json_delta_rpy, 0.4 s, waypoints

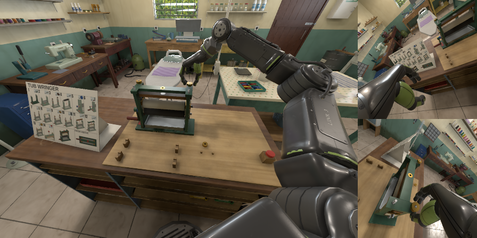R 566 -288 282, 0 -1 -100, 71 70 0, 30, tips 15 25 125, 23 70 125, 7 69 125, -10 40 66, -21 39 58. L 352 330 340, 0 0 -100, -97 26 0, 40, tips 14 -20 124, 24 -74 126, 7 -75 125, -10 -40 66, -22 -40 59. Base. Head -23 42. Camera 98 -33 528, 68 -29 -67, -39 -92 0

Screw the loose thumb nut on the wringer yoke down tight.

{"right": {"position": {"x": 1.8, "y": -0.8, "z": -2.0}, "rotation": {"roll": 0.1, "pitch": 0.1, "yaw": 33.1}, "grip": 0.19, "thumb": {"thumb_x": 1.1, "thumb_y": 7.3, "thumb_z": -1.0}, "index": {"index_x": 0.2, "index_y": -4.2, "index_z": -0.7}, "middle": {"middle_x": -1.0, "middle_y": -3.8, "middle_z": 0.1}, "ring": {"ring_x": 0.0, "ring_y": 0.1, "ring_z": 0.1}, "little": {"little_x": 0.4, "little_y": 0.1, "little_z": 0.2}}, "left": {"position": {"x": 0.8, "y": 1.8, "z": 0.0}, "rotation": {"roll": 0.0, "pitch": 0.0, "yaw": -0.1}, "grip": 0.42, "thumb": {"thumb_x": 0.1, "thumb_y": 0.2, "thumb_z": 0.0}, "index": {"index_x": 0.0, "index_y": 0.3, "index_z": 0.0}, "middle": {"middle_x": 0.0, "middle_y": -0.1, "middle_z": 0.0}, "ring": {"ring_x": 0.0, "ring_y": 0.0, "ring_z": -0.1}, "little": {"little_x": 0.3, "little_y": 0.1, "little_z": -0.6}}, "head": {"pan": 0.2, "tilt": 0.0}}
